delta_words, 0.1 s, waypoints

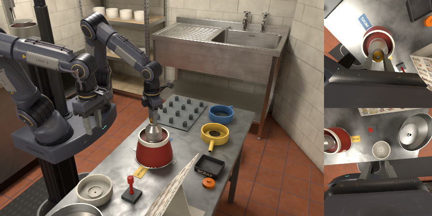R -240 523 781, 0 100 0, -46 1 -89, 40. L -43 633 1007, 0 100 0, 40 0 -91, 30. Base. Camera 839, 0 50 87, 100 1 0

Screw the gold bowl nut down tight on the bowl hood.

R right 0 tipaway 0 L cw 56 close 9 B501499500
